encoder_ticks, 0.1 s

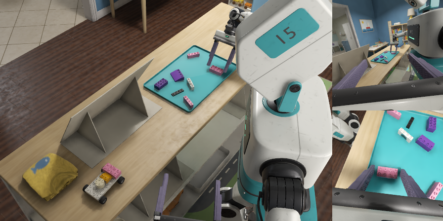R joints 107 107 -117 67 -58 88 -109, 261 -609 37, 23 51 -83, 92 -40 0, 79. L joints -8 45 39 123 -38 90 -48, 281 225 303, 5 -100 -7, -100 -5 0, 128. Torso joints 336. Base. Camera 257 709 1099, 13 -67 -73, -98 -20 0
3267,3262,719,2814,1391,3054,812,79,1960,2562,2492,3449,1615,3069,1501,128,336,0,0,2048

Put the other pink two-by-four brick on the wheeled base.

3265,3255,690,2804,1408,3032,794,80,1960,2561,2492,3449,1615,3069,1501,128,336,0,0,2048
